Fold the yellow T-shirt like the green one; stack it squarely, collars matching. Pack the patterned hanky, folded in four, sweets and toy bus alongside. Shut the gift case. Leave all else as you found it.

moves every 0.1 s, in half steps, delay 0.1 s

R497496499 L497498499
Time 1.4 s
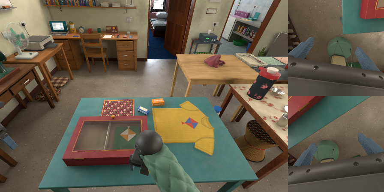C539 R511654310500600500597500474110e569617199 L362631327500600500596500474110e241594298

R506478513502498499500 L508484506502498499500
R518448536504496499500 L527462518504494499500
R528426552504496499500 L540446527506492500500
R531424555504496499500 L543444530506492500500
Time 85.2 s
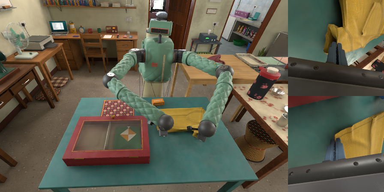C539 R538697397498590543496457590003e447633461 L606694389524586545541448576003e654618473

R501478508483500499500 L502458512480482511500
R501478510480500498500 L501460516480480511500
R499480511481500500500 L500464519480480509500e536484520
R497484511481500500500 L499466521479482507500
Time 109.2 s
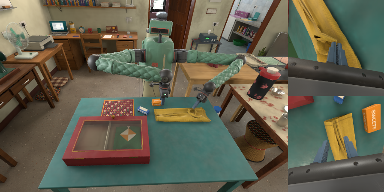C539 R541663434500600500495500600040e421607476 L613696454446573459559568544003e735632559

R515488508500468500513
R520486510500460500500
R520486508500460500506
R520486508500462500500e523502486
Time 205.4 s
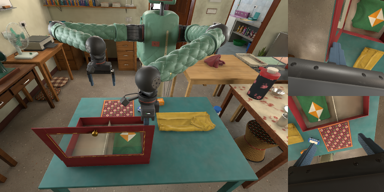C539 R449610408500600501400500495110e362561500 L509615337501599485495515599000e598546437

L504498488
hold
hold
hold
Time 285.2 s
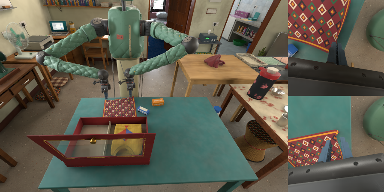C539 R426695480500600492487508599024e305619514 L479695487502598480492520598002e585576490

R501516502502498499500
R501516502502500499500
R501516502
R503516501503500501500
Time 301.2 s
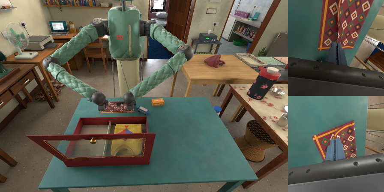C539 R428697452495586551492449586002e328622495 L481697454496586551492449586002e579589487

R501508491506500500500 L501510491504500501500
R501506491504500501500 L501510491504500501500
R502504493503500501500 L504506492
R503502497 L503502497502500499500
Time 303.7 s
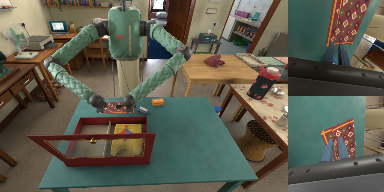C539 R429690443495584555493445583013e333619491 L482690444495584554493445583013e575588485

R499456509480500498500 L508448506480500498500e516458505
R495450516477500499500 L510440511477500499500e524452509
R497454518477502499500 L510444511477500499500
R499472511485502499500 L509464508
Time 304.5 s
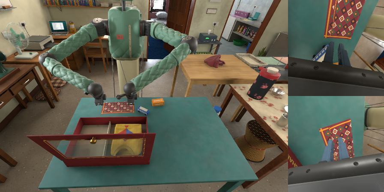C539 R428681445497592539492460592013e325613494 L484678446497592539492461592013e582575488

R506504513487500498500 L496506514487500498500
R508514518474500498495 L490518522476500497500
R507520521470500497500 L487526525470500497500
R509520520470500497500 L487528525468500498500e495496497
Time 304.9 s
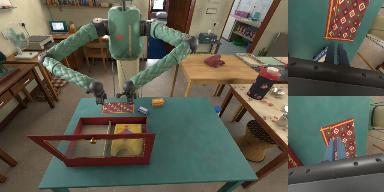C539 R429683447498596528492472596007e323613496 L482681448498596529492471595009e583574489

R508522518468500498500 L487530523468500498500e492492496
R510522518468500498493 L487528523468500498491e490494495
R510520518468500498500 L487526523470500497500e485498492
R510520518470500499500 L488526523472500499500e485502492
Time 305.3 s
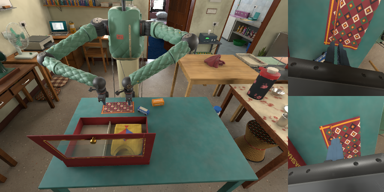C539 R431688451500600503491497600000e317615501 L479688453500600503492497600000e582570489

R506528513483500499500 L492530515481500500500e482518491
R504538507494500500500 L499538509e487528492
R502542499 L503542501e487536492
R504538499e511516496 L502540499e485534492
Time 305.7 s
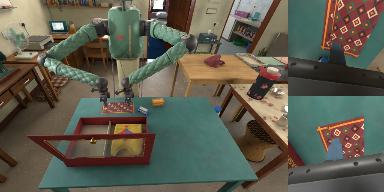C539 R431696452500600495491505600000e316618503 L478696455501600495492505600000e580573487

R501532502e510518497 L503530501
R501518502 L501518502
R501514504 L501514504
R503510501500500500510 L501512502500500500510
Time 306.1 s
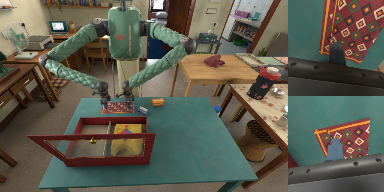C539 R431701452500600495491505600000e317621503 L478701455501600495492505600000e579577487

R501504497500500500509 L502506499500500500508
R503500495500500500511 L503500497500500500510
R502496493 L503498495
R502496493500500500513 L503498495500500500510
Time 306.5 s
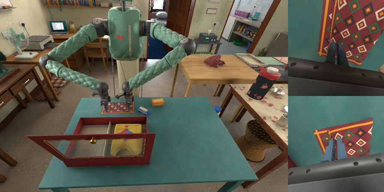C539 R431703452500600496491504600008e317621503 L478702454501600495492505600010e579578487

R502496493 L501498496
R502496493498500501508 L501498496500500500506
R502496493 L501498496
R503496495500500500507 L503498497498500501505
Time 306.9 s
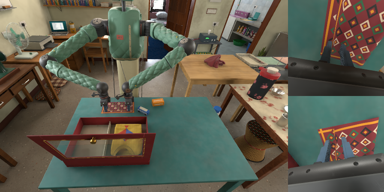C539 R431702449500600495491505600029e318621502 L478702453501600496492504600022e579578487

R503496495 L503498495
R502496493500500500507 L503498495500500500505
R502496493 L501498496
R502496493500500500507 L501498496500500500506
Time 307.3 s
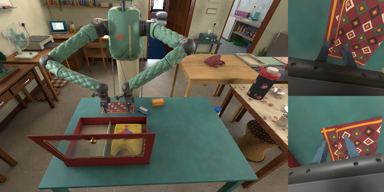C539 R432702448500600495491505600043e319621502 L478702451501600495492505600032e579578487

R502496493 L503498495
R503496495 L503498497
hold
R502498499
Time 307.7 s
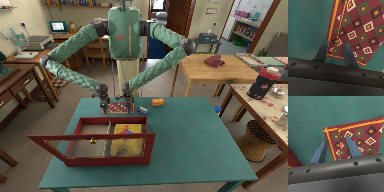C539 R432702446501600496491504600050e319621501 L478702450501600496492504600038e579578487

L501498502
hold
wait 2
R501496504
hold
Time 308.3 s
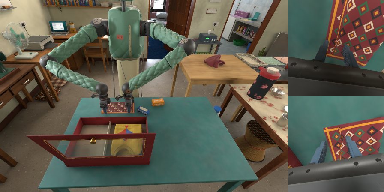C539 R432702446501600496491504600050e319621501 L478702450501600496492505600038e579578487

R501496504
hold
hold
R499476503 L505478503
R497456503498500501500 L509458503e508480504
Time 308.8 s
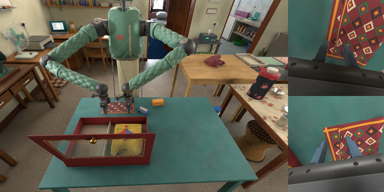C539 R432702447501600496491504600050e319621502 L478702450501600496492504600038e579578486

R497444503 L509446503498498501500e513474506
R496450506498500501485 L510450505498498501488e515478508
R494468513 L511470509e510490505
R492486521500500500469 L513486513500500500477
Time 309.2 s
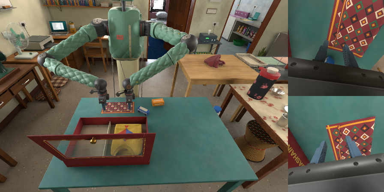C539 R430692447500600494491506599050e317617502 L480692451500600494491506599035e582572488

R494498527 L510498518
R494498527500500500484 L510498518500500500492
R492496528 L512496517
R492498526 L512498517
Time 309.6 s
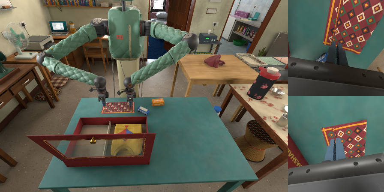C539 R428691453501600494491506599003e313616505 L482692454501600495491505599005e585571490

R497510516 L508510512
R500524506 L504524505
R503534501 L500534500
R502534499 L500534500e484524490
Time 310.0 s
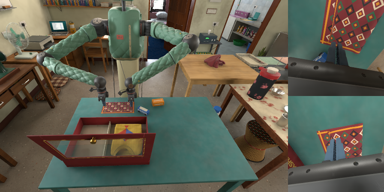C539 R428695455501600494491506599003e312617506 L483695455500600495491505599005e585572490

R503534501 L503532501
R503528501500500500507 L503528501500500500504
R502518499 L501518502
R501504496500500500513 L502502499498502501507
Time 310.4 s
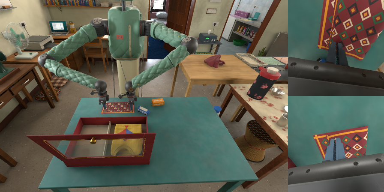C539 R428702454501600495491505599010e314621506 L483702455501600495491505599006e583577489

R501498496 L501498497
R503496495500500500507 L501498497500500500504
R502496493 L501498497
R502496493500500500506 L503498497500500500504
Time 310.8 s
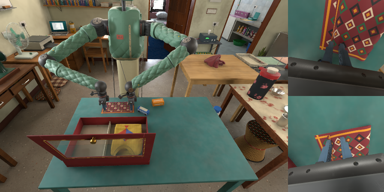C539 R428702453501600495491505599023e314621506 L483702454501600495491505599016e583577489

R503496495 L503498495
R503496495498500501506 L503498497500500500504
R502496493 L501498497
R502496493501500502507 L501498497498500501503
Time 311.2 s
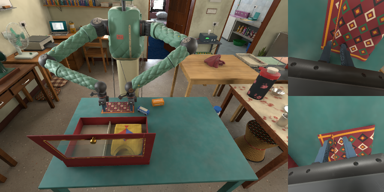C539 R428702451501600494491506599035e315621505 L483702453501600495491505600024e583577489

R503496495 L501498497
R503496495500500500500 L501498497
L502498499
hold
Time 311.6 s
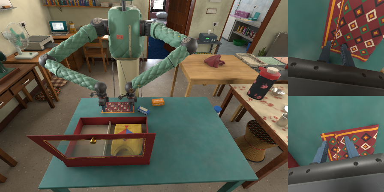C539 R428702450500600495491505599042e316621505 L483702452500600494491506599027e583577489

hold
R502498506500500500494 L503498501500500500497
R501498508500500500489 L503498503
R501498508 L501498504
R501496508500500500494
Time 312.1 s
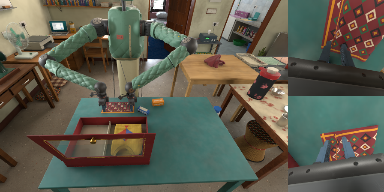C539 R428702450501600495491505599031e315621505 L483702452500600495491505599024e583577489

R501496508 L501498504
R501498508500500500495 L501498504501500502497
R501498508 L501498504
R501498508 L501498504502500499500
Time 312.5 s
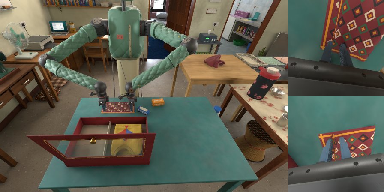C539 R428702452501600495491505599020e315621505 L483702453500600495491505599021e583577489

R500498506503500501500 L501498504504500499500
R499500504504500501500 L501500502504500501500
R501500502507500502500 L503500501507500502500
R503500501507500502503 L503500503506500500504
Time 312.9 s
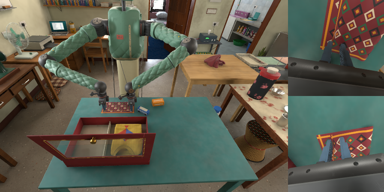C539 R428703452500600496491504600020e315621505 L483702453500600497491503600021e583578489

R504500499504500501500 L503502501
R502498499502500499507 L500500500500500500506
R502498499 L502500499
R501498497500500500504 L502500499500500500503
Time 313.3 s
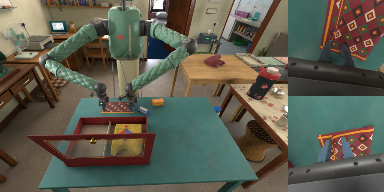C539 R428703452500600500491500600027e316621505 L483703453500600500491500600026e583578489

R503498497 L502500499
R503498497498500501503 L502500499500500500503
R501498497 L502500499
R501498497500500500504 L502500499
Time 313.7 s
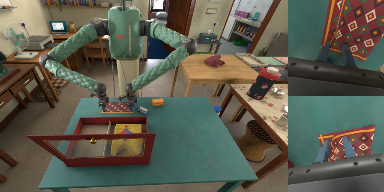C539 R428703451500600500491500600034e316621504 L483703452500600500491500600032e583578489

R501498497 L501500497
R501498497500500500504 L501500497500500500505
R501498497
R501498497498500501504
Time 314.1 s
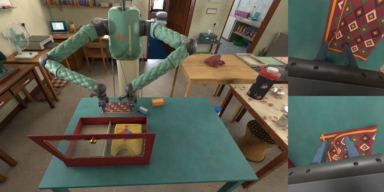C539 R428703450500600500491500600042e316621504 L483703451500600501491500600036e583578489

R503498497 L502500499
R503498497500500500503 L502500499500500500505
R501498497 L502500499
R501498497500500500504 L500500500498500501503
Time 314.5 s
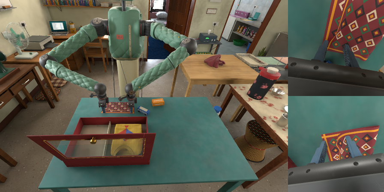C539 R428703449500600500491500600050e317621504 L483703451500600501491499600041e583578489

R501498497 L500500500
R501498497498500501503 L502500499
R501498497 L502500499
R501498497 L502500499
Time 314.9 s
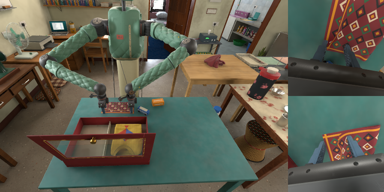C539 R428703449500600500491500600057e317621503 L483703450500600500491500600044e583578489

hold
L500500500500500500503
hold
hold
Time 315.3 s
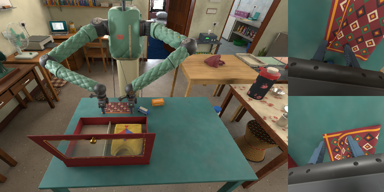C539 R428703448500600500491500600057e317621503 L483703450500600500491500600047e583579489

L501500502500500500497
Le490506495
Re510498491
hold
